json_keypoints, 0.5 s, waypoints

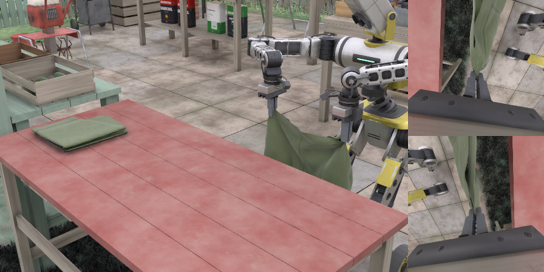R 458 -168 908, -1 1 -100, 100 -1 -1, 4. L 462 159 908, 0 0 -100, -100 0 0, 5. Base. Camera 1834 1009 1609, -60 -69 -40, -74 67 -3
{"right": {"points": [459.5, -169.0, 1028.3, 446.0, -168.1, 908.5, 470.0, -168.2, 908.2]}, "left": {"points": [462.4, 158.5, 1027.5, 450.2, 158.8, 907.5, 474.7, 158.8, 907.6]}, "base": [0.0, 0.0, 0.000]}

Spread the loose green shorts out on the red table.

{"right": {"points": [502.4, -169.0, 1001.6, 488.1, -168.1, 881.7, 514.5, -168.2, 881.5]}, "left": {"points": [504.5, 159.0, 1000.8, 494.9, 159.2, 880.8, 514.9, 159.3, 880.9]}, "base": [0.1, 0.0, 0.000]}
